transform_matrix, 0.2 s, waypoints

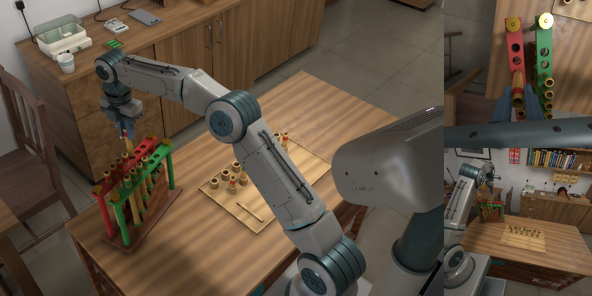R 708 37 318, 0 0 -100, -97 -25 0, 16. Base. Camera -96 516 1119, 49 -53 -69, -74 -68 0
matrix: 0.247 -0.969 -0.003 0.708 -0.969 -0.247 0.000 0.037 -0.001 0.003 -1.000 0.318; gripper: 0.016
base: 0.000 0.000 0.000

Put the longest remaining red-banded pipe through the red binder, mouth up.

matrix: 0.248 -0.969 0.001 0.708 -0.969 -0.248 0.001 0.037 0.000 -0.001 -1.000 0.316; gripper: 0.011
